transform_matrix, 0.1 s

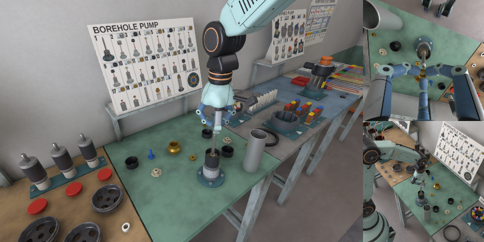R 384 -18 1021, 0 0 -100, 17 99 0, 13, tips 0 -16 132, 11 6 132, -13 7 132. Base. Camera 75 308 1336, 70 -46 -55, -57 -82 -3
matrix: -0.985 0.172 0.001 0.384 0.172 0.985 -0.001 -0.018 -0.001 0.000 -1.000 1.021; gripper: 0.013; thumb: 0.000 -0.016 0.132; index: 0.011 0.006 0.132; middle: -0.013 0.007 0.132
base: 0.000 0.000 0.000

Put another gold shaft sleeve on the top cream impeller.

matrix: -0.985 0.172 -0.006 0.382 0.172 0.985 0.004 -0.017 0.007 0.003 -1.000 1.008; gripper: 0.000; thumb: 0.000 -0.012 0.130; index: 0.005 0.003 0.128; middle: -0.008 0.004 0.128
